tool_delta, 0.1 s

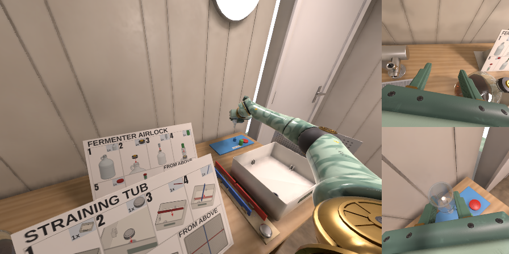R 284 334 738, 7 63 78, 100 0 -9, 35. L -622 185 26, -9 65 76, 99 0 12, 60. Base. Head -38 28. Camera 525, 0 47 88, 100 0 0

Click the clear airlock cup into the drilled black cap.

R507462449512499492491 L500500500500500500500
